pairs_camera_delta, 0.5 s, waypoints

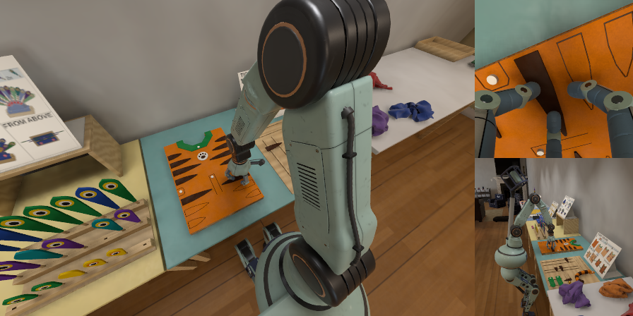R 7 88 721, -1 57 82, -43 74 -51, 37, tips 0 -26 146, 23 13 147, -23 13 146. Base. Head -28 55. Camera 692, 0 -57 -82

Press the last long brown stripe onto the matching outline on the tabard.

position x=+3 y=+6 z=+9 rotation rx=+0.0 ry=+0.1 rz=-0.1 grip=-3 thumb thumb_x=+0 thumb_y=+2 thumb_z=-1 index index_x=-3 index_y=-2 index_z=-2 middle middle_x=+2 middle_y=-1 middle_z=+0 | base forward=+0 left=+0 turn_left=+0.0
